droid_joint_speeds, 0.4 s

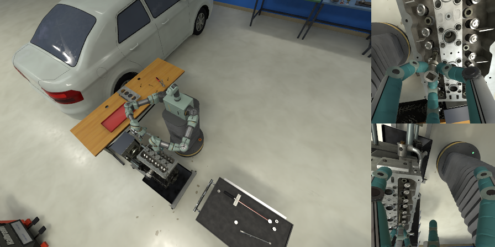R joints 98 35 -87 102 144 -116 -59, 466 -143 1025, -12 8 -99, -96 25 14, 142, tips 0 -82 146, 71 41 147, -71 41 147. L joints 81 20 -70 94 129 -137 -38, 528 78 986, 8 3 -100, 94 34 9, 16, tips 0 15 145, 16 -9 145, -13 -8 145. Torso joints 361. Base. Camera 748 730 2515, -36 -34 -87, -57 82 -9

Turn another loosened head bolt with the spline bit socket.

[0.00, 0.00, 0.00, -0.01, 0.00, 0.00, 0.00, 0.00, 0.000, 0.000, 0.000, 0.000, 0.000, 0.000, 0.000, 0.000, 0.000, 0.00, 0.02, -0.03, 0.00, -0.06, 0.09, 0.19, 0.99, 0.000, 0.000, 0.000, 0.000, 0.000, 0.000, 0.000, 0.000, 0.000, 0.000, 0.000, 0.000, 0.000]
